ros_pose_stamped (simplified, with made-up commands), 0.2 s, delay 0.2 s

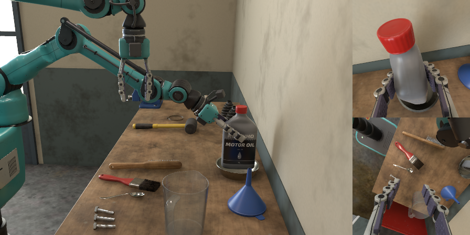R 604 -85 326, 0 0 -100, 96 26 0, 56. L 930 88 153, 81 4 -59, 5 -100 0, 55. Camera 800 -1033 561, -8 95 -30, 100 8 1
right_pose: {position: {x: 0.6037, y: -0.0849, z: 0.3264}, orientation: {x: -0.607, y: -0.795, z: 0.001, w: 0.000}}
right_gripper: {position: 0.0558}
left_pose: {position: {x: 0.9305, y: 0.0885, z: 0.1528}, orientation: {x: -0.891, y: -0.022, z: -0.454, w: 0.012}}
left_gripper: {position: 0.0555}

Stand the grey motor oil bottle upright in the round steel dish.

right_pose: {position: {x: 0.6032, y: -0.0850, z: 0.3267}, orientation: {x: -0.607, y: -0.795, z: 0.002, w: 0.000}}
left_pose: {position: {x: 0.9290, y: 0.0883, z: 0.1307}, orientation: {x: -0.890, y: -0.022, z: -0.455, w: 0.012}}
left_gripper: {position: 0.0481}
